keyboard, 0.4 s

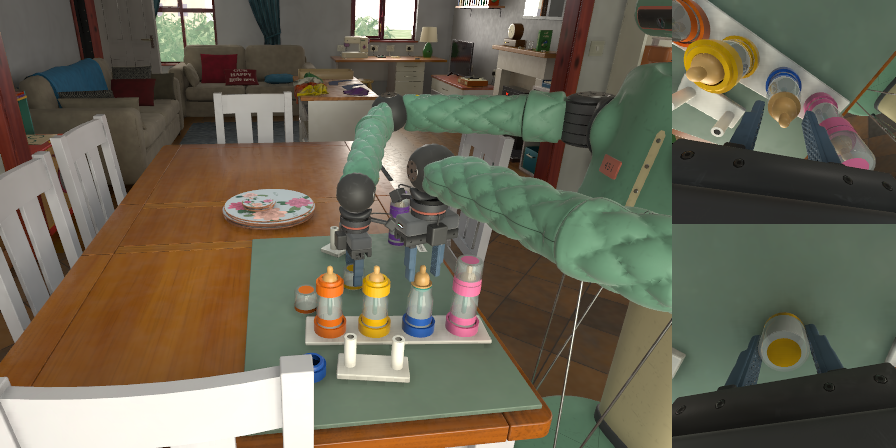R 50 577 1009, 0 100 0, 25 0 -97, 51. L 174 465 828, 0 100 0, 93 0 37, 46. Base. Camera 1393, 0 40 91, 100 -1 0

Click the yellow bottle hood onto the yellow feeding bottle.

R> d1 r16 s5 x3 L> a20 r42 s12 q15 z23
